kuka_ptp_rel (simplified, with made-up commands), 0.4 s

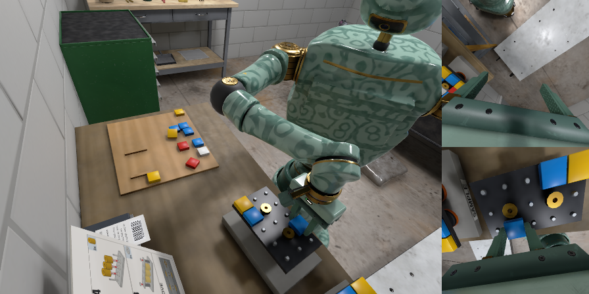R joints 100 19 -89 91 125 -110 -40, 514 -55 125, 0 0 -100, -54 -84 0, 37. L joints 104 58 -71 94 -145 146 159, 506 356 257, 0 0 -100, 0 100 0, 110. Torso joints 259. Base. Camera 882 -148 625, -70 -25 -67, -40 91 7

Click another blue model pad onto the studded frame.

R: PTP_REL {A1 -1.08, A2 0.08, A3 -0.15, A4 0.02, A5 -1.37, A6 0.71, A7 -0.42}
R: GRIP(27.3)
L: PTP_REL {A1 0.02, A2 -0.04, A3 -0.03, A4 -0.09, A5 -0.01, A6 0.00, A7 -0.04}
